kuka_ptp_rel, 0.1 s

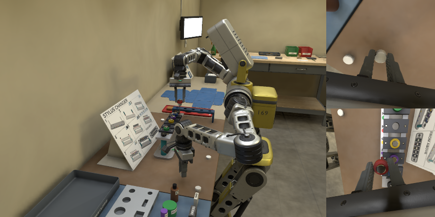R joints 118 24 -93 106 121 -82 -23, 349 -8 245, -5 17 -99, 97 25 -1, 28. L joints 108 103 -118 138 -101 86 67, 249 362 48, 0 0 -100, 50 -87 0, 24. Torso joints 403. Base. Camera 63 1332 707, 26 -90 -35, -96 -27 0

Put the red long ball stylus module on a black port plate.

R: PTP_REL {A1 -0.23, A2 -4.51, A3 -0.80, A4 -4.97, A5 0.09, A6 0.52, A7 -0.84}
R: GRIP(0.0)
L: PTP_REL {A1 -0.02, A2 -0.02, A3 -0.04, A4 -0.01, A5 -0.04, A6 -0.05, A7 0.01}
L: GRIP(0.0)
